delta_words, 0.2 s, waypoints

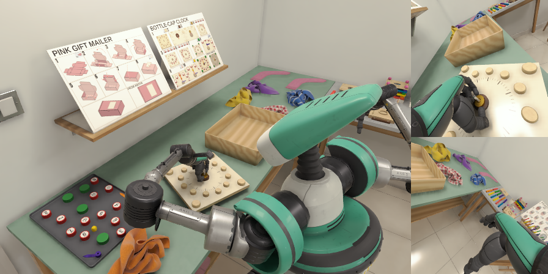R 662 617 1051, -2 100 -1, 17 1 99, 96, tips 15 -12 123, 21 106 124, 4 106 125, -13 107 122, -28 104 102. L 0 783 890, 19 98 -9, -33 -2 -94, 17, tips 17 -24 106, 17 -69 108, 6 -43 74, -10 -40 64, -21 -39 59. Base. Camera 824, 0 55 84, 100 -1 0

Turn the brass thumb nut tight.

R up 1 tipaway 0t500500500 L near 2 ccw 33 open 1t500500500i500500500m500499499r500500501l500500500 B500500500
